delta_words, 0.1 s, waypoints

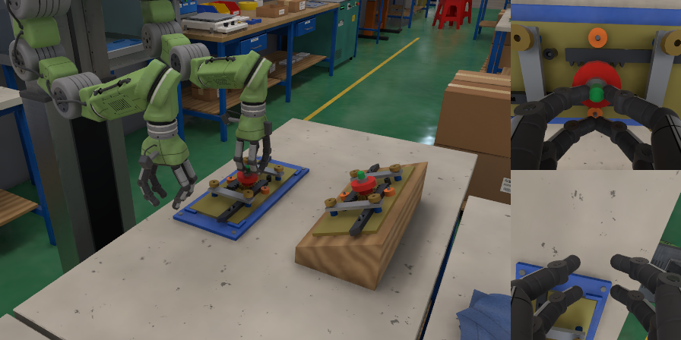R -185 497 845, 0 100 0, -97 0 26, 30, tips 19 -23 147, 18 23 146, -18 23 146, -18 -23 146. L -3 520 1033, 0 100 0, 50 0 87, 9, tips 19 13 146, 18 -12 145, -18 -5 144, -18 5 144. Base. Camera 598, 0 45 89, 100 0 0

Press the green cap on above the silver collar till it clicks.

R right 1 down 1 near 1 ccw 1 open 1t500500500i500500500m500500500r500500500 L down 8 ccw 1 close 9t500480490i500527487m500522487r500478487 B500500500
